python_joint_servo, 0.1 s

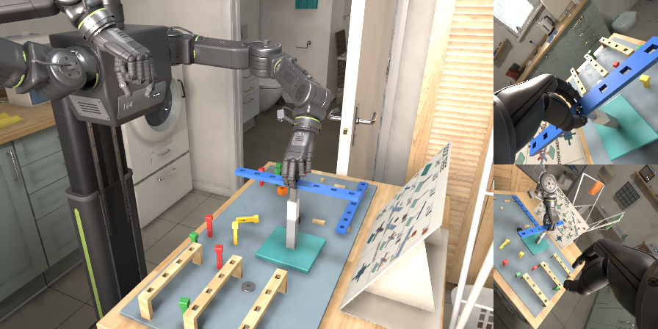R joints 25 113 10 138 111 -65 35, 347 -258 1291, 0 0 -100, 96 26 0, 14, tips 13 20 105, 13 58 105, 5 36 62, -8 34 55, -18 33 50. L joints 86 15 -97 64 117 -52 -52, 586 -39 1049, 5 -2 -100, -2 100 -2, 23, tips 12 -21 104, 20 -57 105, 5 -57 105, -9 -36 47, -19 -35 43. Torso joints 831. Base. Camera 860 -811 1476, -41 80 -43, 89 45 -2
right.servo_j([0.432, 1.976, 0.183, 2.409, 1.934, -1.141, 0.618])
right.gripper.move(0.014)
right.move_thumb(0.013, 0.020, 0.105)
right.move_index(0.013, 0.058, 0.105)
right.move_middle(0.005, 0.036, 0.062)
right.move_ring(-0.008, 0.034, 0.055)
right.move_little(-0.018, 0.033, 0.050)
left.servo_j([1.506, 0.260, -1.686, 1.111, 2.045, -0.913, -0.905])
left.gripper.move(0.023)
left.move_thumb(0.012, -0.021, 0.104)
left.move_index(0.020, -0.057, 0.105)
left.move_middle(0.005, -0.057, 0.105)
left.move_ring(-0.009, -0.036, 0.047)
left.move_little(-0.019, -0.035, 0.043)
torso.move(0.831)
base.move(0.000, 0.000, 0.000)

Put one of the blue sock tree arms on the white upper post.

right.move_thumb(0.012, 0.021, 0.105)
right.move_middle(0.005, 0.037, 0.062)
right.move_little(-0.017, 0.032, 0.050)
left.servo_j([1.475, 0.254, -1.687, 1.098, 2.034, -0.895, -0.924])
left.gripper.move(0.008)
left.move_thumb(0.013, -0.035, 0.100)
left.move_index(0.019, -0.050, 0.103)
left.move_middle(0.005, -0.050, 0.102)
left.move_ring(-0.009, -0.035, 0.047)
left.move_little(-0.018, -0.036, 0.043)
